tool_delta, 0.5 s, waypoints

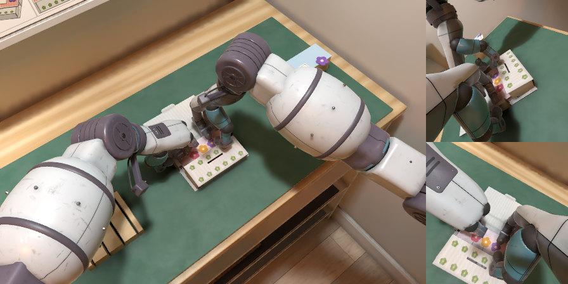R -12 747 478, 13 91 -38, -59 38 71, 5, tips 24 40 133, 26 77 135, 9 54 93. L -110 757 440, -5 99 14, -77 5 -63, 0, tips 27 -43 132, 30 -68 134, 9 -55 79. Base. Camera 1579, -2 84 54, 100 2 0

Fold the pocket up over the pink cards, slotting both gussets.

R499485510499500500500t500499501i501500500m500500500 L501501506500500500501t504488495i500511494m500500500 B500500500
